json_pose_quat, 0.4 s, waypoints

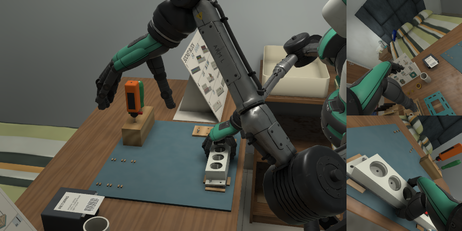R 391 -217 29, -4 -18 -98, 100 0 -3, 54, tips 15 13 124, 24 82 125, 7 82 125, -9 40 59, -21 39 54. L 497 299 462, 0 -1 -100, -100 0 0, 96, tips 15 12 123, 21 -106 124, 4 -106 125, -13 -107 122, -28 -104 102. Base. Camera 286 948 775, 20 -87 -45, -98 -20 -3
{"right": {"position": [0.391, -0.217, 0.029], "rotation": [0.050, 0.704, 0.704, -0.075], "gripper": 0.054, "thumb": [0.015, 0.013, 0.124], "index": [0.024, 0.082, 0.125], "middle": [0.007, 0.082, 0.125], "ring": [-0.009, 0.040, 0.059], "little": [-0.021, 0.039, 0.054]}, "left": {"position": [0.497, 0.299, 0.462], "rotation": [0.000, 0.707, -0.707, 0.004], "gripper": 0.096, "thumb": [0.015, 0.012, 0.123], "index": [0.021, -0.106, 0.124], "middle": [0.004, -0.106, 0.125], "ring": [-0.013, -0.107, 0.122], "little": [-0.028, -0.104, 0.102]}, "base": [0.000, 0.000, 0.000]}

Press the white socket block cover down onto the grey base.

{"right": {"position": [0.392, -0.217, 0.030], "rotation": [0.046, 0.704, 0.704, -0.076], "gripper": 0.039, "thumb": [0.016, 0.038, 0.119], "index": [0.023, 0.067, 0.123], "middle": [0.006, 0.068, 0.122], "ring": [-0.010, 0.041, 0.057], "little": [-0.021, 0.040, 0.052]}, "left": {"position": [0.496, 0.299, 0.462]}}
